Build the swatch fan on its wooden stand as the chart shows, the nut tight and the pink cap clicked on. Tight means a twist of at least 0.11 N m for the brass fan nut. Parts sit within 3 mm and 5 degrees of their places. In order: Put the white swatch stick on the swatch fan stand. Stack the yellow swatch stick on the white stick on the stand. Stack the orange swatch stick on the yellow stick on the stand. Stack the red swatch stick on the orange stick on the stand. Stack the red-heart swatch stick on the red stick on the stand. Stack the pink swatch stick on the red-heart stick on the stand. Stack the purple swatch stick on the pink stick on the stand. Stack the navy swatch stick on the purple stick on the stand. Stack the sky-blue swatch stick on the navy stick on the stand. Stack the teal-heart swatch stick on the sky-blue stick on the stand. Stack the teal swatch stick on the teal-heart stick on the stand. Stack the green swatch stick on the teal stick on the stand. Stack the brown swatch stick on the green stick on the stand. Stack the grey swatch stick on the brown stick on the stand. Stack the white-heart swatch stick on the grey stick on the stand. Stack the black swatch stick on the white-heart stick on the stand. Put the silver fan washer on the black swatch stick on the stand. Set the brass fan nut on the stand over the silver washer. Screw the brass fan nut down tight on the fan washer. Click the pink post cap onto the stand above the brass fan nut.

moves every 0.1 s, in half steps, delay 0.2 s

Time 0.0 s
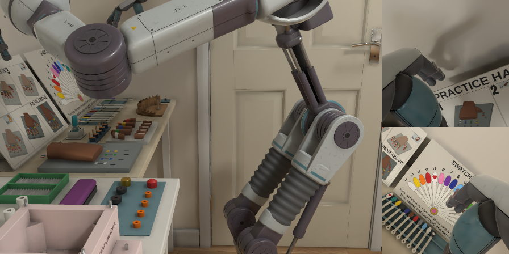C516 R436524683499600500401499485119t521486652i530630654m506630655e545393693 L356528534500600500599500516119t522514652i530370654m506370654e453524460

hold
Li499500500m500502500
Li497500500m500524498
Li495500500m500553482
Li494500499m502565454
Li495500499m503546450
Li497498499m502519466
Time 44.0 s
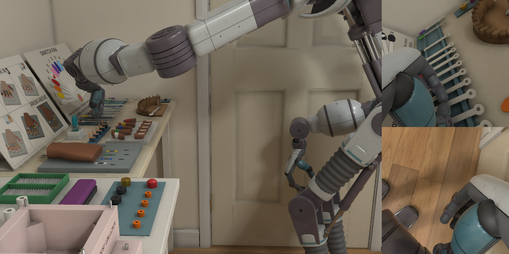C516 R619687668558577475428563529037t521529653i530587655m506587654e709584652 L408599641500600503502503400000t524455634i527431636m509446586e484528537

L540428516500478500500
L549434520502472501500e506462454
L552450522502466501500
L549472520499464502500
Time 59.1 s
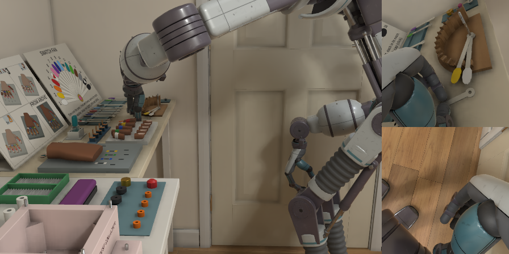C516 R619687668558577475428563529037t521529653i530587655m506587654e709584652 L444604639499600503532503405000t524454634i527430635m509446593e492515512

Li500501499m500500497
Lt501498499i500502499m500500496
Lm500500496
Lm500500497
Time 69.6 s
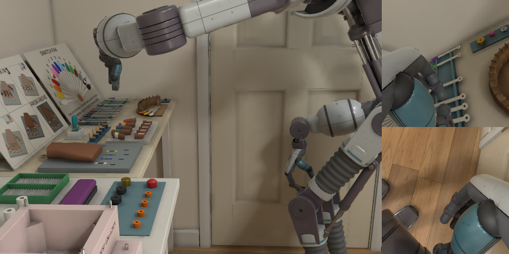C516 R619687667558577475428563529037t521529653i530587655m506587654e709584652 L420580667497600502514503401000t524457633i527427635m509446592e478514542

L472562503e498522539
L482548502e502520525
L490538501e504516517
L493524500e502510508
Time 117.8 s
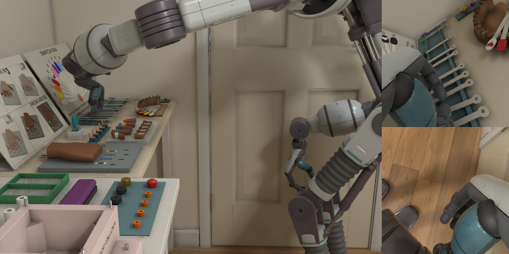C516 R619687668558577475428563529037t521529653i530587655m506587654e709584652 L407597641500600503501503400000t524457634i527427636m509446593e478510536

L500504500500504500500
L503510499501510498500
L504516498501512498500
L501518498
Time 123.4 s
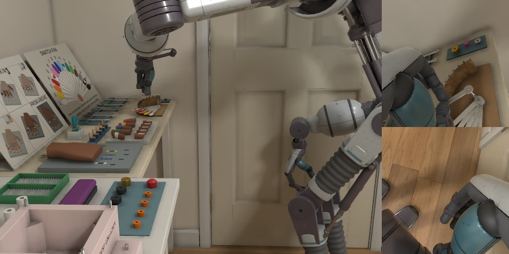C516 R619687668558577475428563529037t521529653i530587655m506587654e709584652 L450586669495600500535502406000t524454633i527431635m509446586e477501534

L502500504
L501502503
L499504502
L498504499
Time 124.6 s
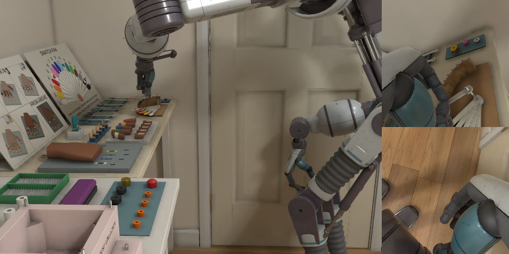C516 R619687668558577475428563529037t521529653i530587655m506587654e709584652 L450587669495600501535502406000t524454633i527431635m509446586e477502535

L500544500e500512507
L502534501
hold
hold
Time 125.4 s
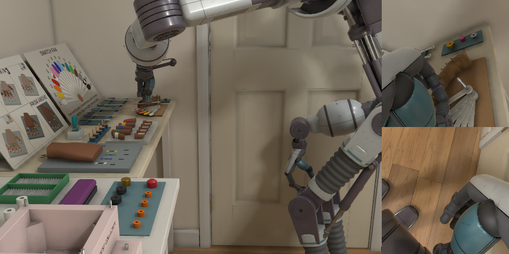C516 R619687667558577475428563529037t521529653i530587655m506587654e709584652 L451595669497600504535505407000t524454633i527431635m509446586e478505534

L500520500504500501500
L500518500
L500508500
hold
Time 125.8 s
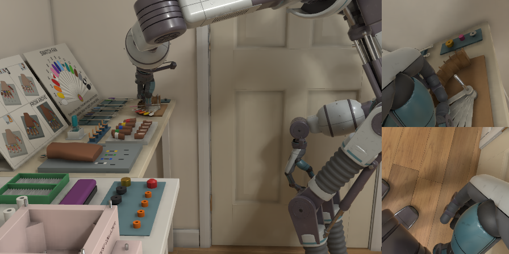C516 R619687668558577475428563529037t521529653i530587655m506587654e709584652 L451598669496600506535507407000t524454633i527431635m509446586e478506534

Lt501498500m500499499
hold
hold
Lt500499500
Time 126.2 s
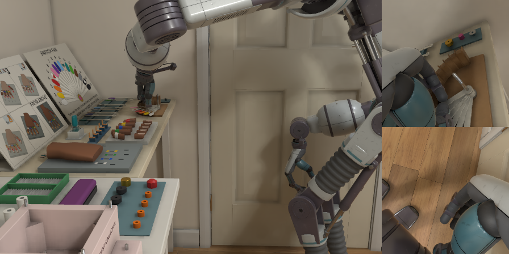C516 R619687668558577475428563529037t521529653i530587655m506587654e709584652 L451598669496600506535507407000t524454633i527431635m509445586e478507534

Lt500500499i500501500m500501501
Lt500501500i500499500
hold
Lt500502500i500498500
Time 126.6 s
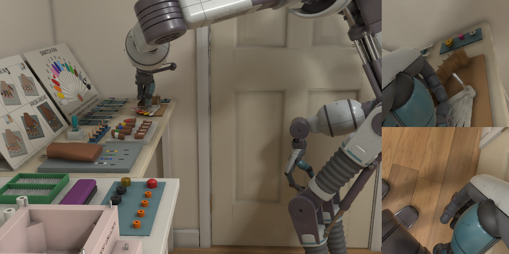C516 R619687668558577475428563529037t521529653i530587655m506587654e709584652 L451598669496600506535507407000t524454633i527431635m509446586e478507534

Lt500502500i500498500
Lt500502500
hold
L500492500
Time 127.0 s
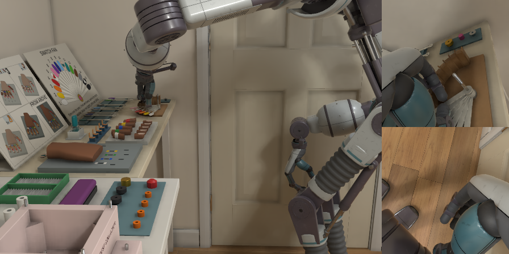C516 R619687668558577475428563529037t521529653i530587655m506587654e709584652 L451598669496600506535507407000t524456633i527429635m509446586e478507534

L500478500
L500458500i499498500m500500502
L499442502m500500504
L491434511500494500500i500499500m500500505
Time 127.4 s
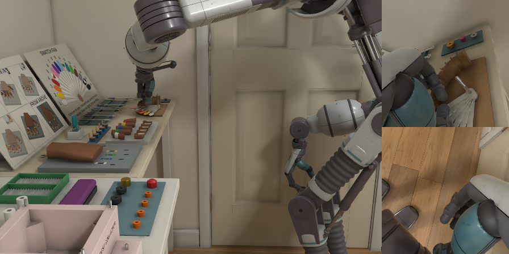C516 R619687668558577475428563529037t521529653i530587655m506587654e709584652 L450595669496600506535507407000t524457633i527428635m509446586e478506534

L475434527502484497500e489478517
L462448544503474495500m499499502
L451474554504468493500
L447494556506466494500m500500501
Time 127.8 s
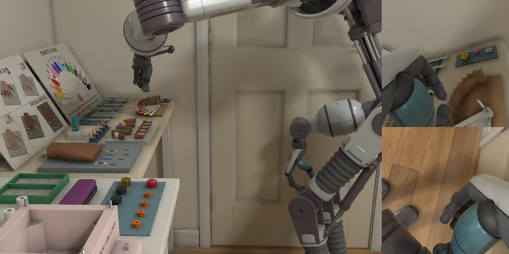C516 R619687667558577475428563529037t521529653i530587655m506587654e709584652 L446580675497600508545508411000t524457633i527427635m509446592e476501536

L446500558505464496500
L447502559507464497500e486520565
L447502559507464497500
L447502559506464499500
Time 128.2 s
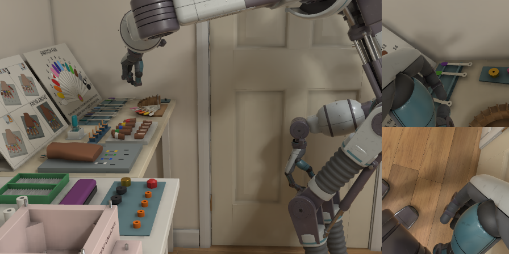C516 R619687668558577475428563529037t521529653i530587655m506587654e709584652 L435579686500599511565508424000t524457633i527427635m509446593e474505546

L447502559507464500500
L447506559507464500500
L447506559507464500500e499522575
L448516557507466500500e501520579
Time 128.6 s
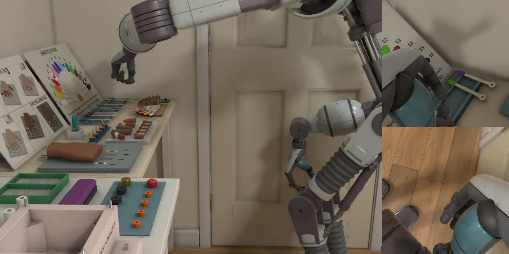C516 R619687668558577475428563529037t521529653i530587655m506587654e709584652 L424579698499599516582510444000t524457633i527427635m509446593e472509561

L450534555506470502500e507528581
L458550546505478503500e511534571
L472558532502488504500e512534551
L484554518e511528534
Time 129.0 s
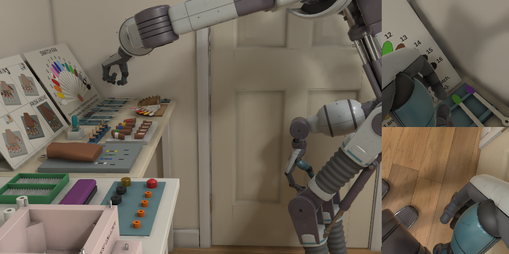C516 R619687668558577475428563529037t521529653i530587655m506587654e709584652 L413583711496598520593511465000t524457633i527427635m509446593e472514578

L491544511e509522523
L495528504
L499514502502500501500
hold
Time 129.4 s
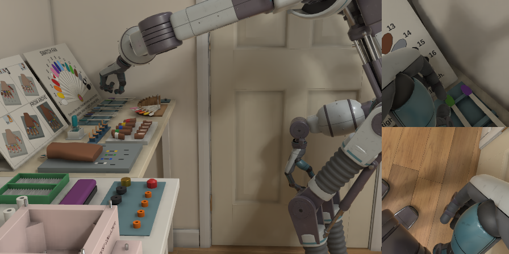C516 R619687667558577475428563529037t521529653i530587655m506587654e709584652 L409594714495598520594512468000t524457633i527427635m509446593e474520586

hold
hold
L502506508
L506512516
L507518522
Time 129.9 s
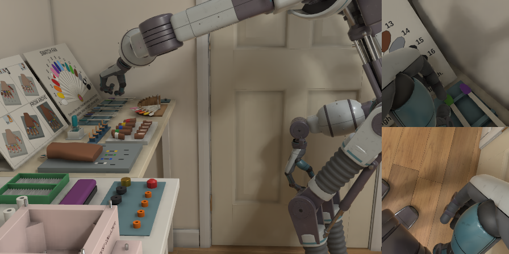C516 R619687667558577475428563529037t521529653i530587655m506587654e709584652 L409594715494598521594512468000t524457633i527427635m509446593e474521587

L504522519
L505524515
L503524507
L501518503499500502500
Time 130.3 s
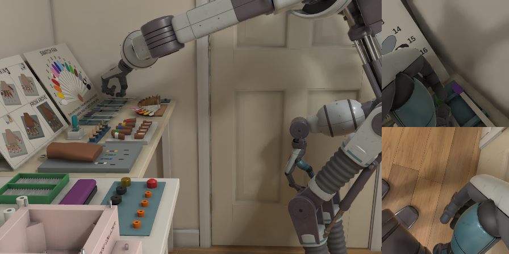C516 R619687668558577475428563529037t521529653i530587655m506587654e709584652 L410598719495598521594512468000t524457633i527427635m509446593e476523591

L500512500
hold
Lt500501502
L498510499
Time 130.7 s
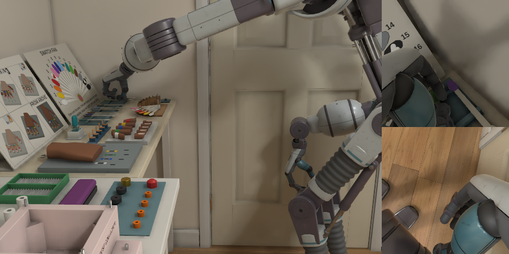C516 R619687667558577475428563529037t521529653i530587655m506587654e709584652 L411601719494598520594513468000t524456632i527427635m509446593e477525593

Lt500502503
L499510497
L498510484t500503503e497496486
L495510471e494496472
L493510460t499505503e495498463
L496510459t498505503
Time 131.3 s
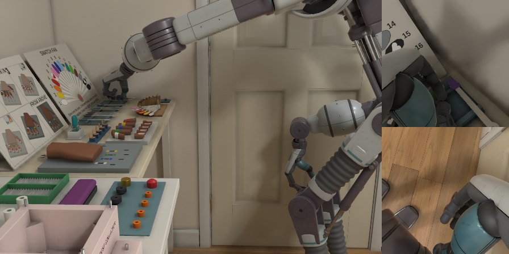C516 R619687668558577475428563529037t521529653i530587655m506587654e709584652 L411601718494598520594513468000t526454632i527427635m509446593e476524592

L496510473
Lt498505503
L499510497t497506503
hold
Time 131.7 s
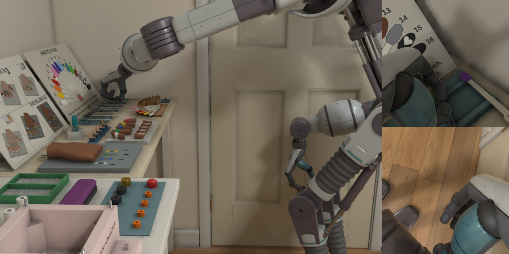C516 R619687667558577475428563529037t521529653i530587655m506587654e709584652 L410601712494598521594513468000t526455633i527427635m509446593e475523585

L499508497t497506503
L499496497
L500482500t498505503
L502468518503500499500
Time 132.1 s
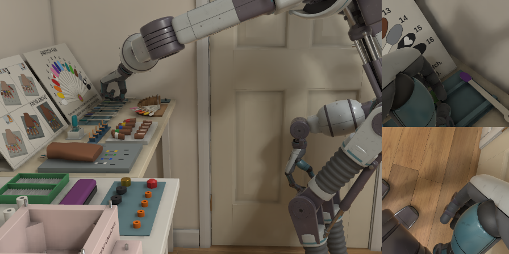C516 R619687667558577475428563529037t521529653i530587655m506587654e709584652 L410600712494598520594512468000t524457633i527427635m509446593e475523585

L505460537504500498500t501498499
L507476548504500498500t502496498
L507496552506500499500e505500544
L505508544e505502539
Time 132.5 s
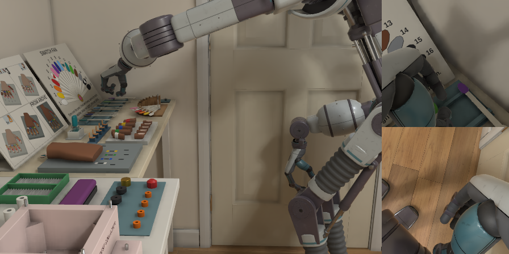C516 R619687667558577475428563529037t521529653i530587655m506587654e709584652 L410594717495597522594512469003t523460635i527427635m509446593e475522587

L504502534503502499500t500499499
L502502518
hold
hold
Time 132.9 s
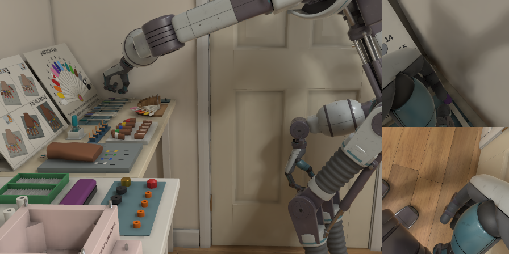C516 R619687668558577475428563529037t521529653i530587655m506587654e709584652 L412594726496597524594512468000t524457633i527427635m509446593e476522595

hold
L501504506
L503508514
L507514519503500499500
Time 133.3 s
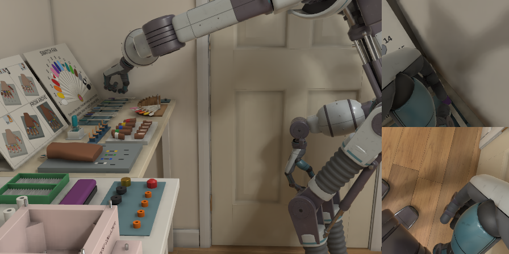C516 R619687668558577475428563529037t521529653i530587655m506587654e709584652 L412594726496597525594512468000t524457633i527427635m509446593e476522596

L507520519
L504524512
L501520506
L500516500
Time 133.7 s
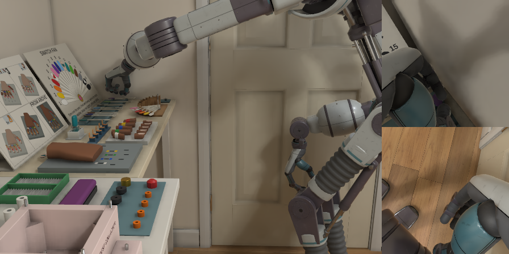C516 R619687668558577475428563529037t521529653i530587655m506587654e709584652 L413598730496597526594512468000t524457633i527427635m509446593e477524599

L500510500
L500506500
hold
hold
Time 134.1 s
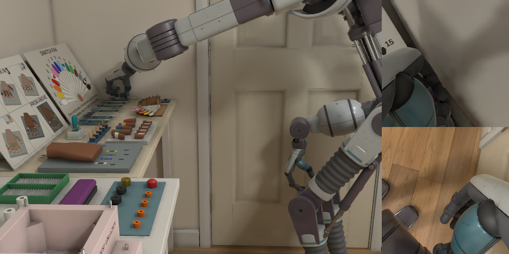C516 R619687668558577475428563529037t521529653i530587655m506587654e709584652 L413600730496597526594512468000t524456633i527427635m509446593e478526600

L499504487t500501501
L499504473
L497504465e491496466
L495504463e491494466
L497504465t499502502
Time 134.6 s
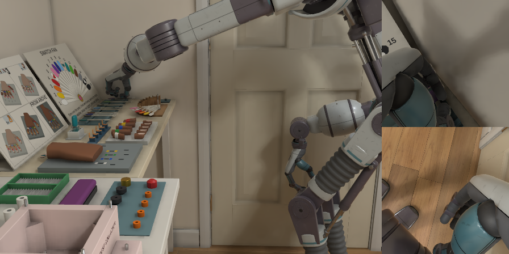C516 R619687668558577475428563529037t521529653i530587655m506587654e709584652 L413600727496597526594512468000t525456633i527427635m509446593e478526597

L497504467
L497504479
Lt499502501
L501506498
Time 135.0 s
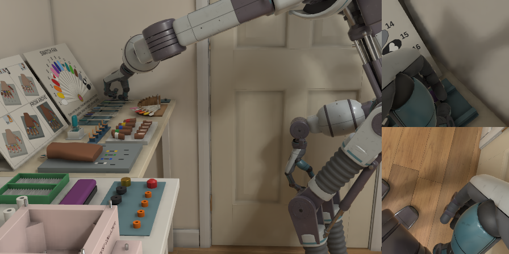C516 R619687667558577475428563529037t521529653i530587655m506587654e709584652 L412600720496597526594513468000t525456633i527427635m509446593e476525590

hold
L501504498t499502501
L501494498500502500500
L501486498497506501500t499503501
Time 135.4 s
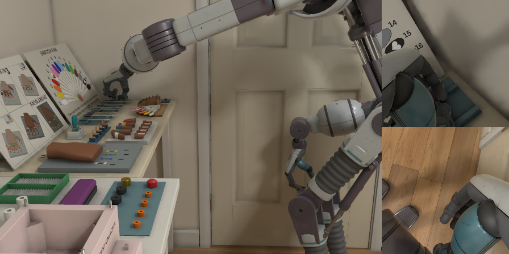C516 R619687668558577475428563529037t521529653i530587655m506587654e709584652 L412600719496597526594512468000t524456633i527427635m509446593e476525589

L500484500497512501500t500501500
L502488501497518501500t500499499
L502494501496524499500
L503498499494530498500e491474496
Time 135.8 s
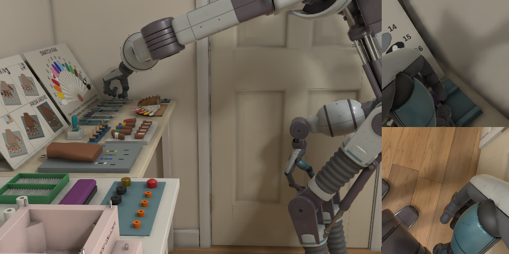C516 R619687668558577475428563529037t521529653i530587655m506587654e709584652 L412598719497597525592512464002t524458634i527427635m509446593e476523588

L501500498493532500500
L501498498494534501500
L504498501494534501500
L503500499494534501500
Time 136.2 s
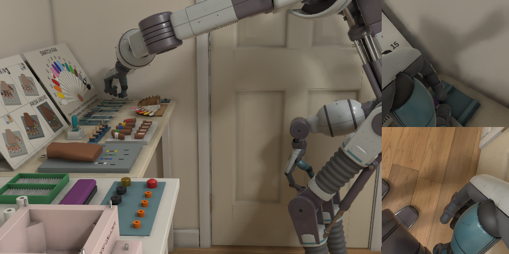C516 R619687668558577475428563529037t521529653i530587655m506587654e709584652 L413597719502598520581510442000t524457633i527427635m509446593e474518588

L504500501494534501500e496482509
L504500501494534501500
L503498502496534502500
L504500501495536504500
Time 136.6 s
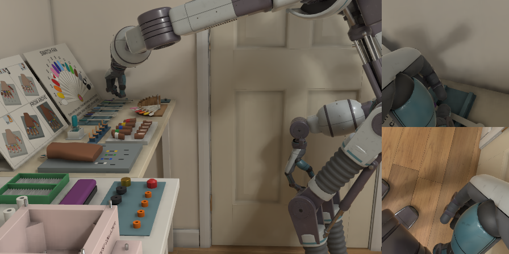C516 R619687668558577475428563529037t521529653i530587655m506587654e709584652 L414598718504599515566508425000t524457633i527427635m509446593e473515589

L506498499495536504500
L504498501495534504500
L504500501497534505500
L504502501497534505500e506508520
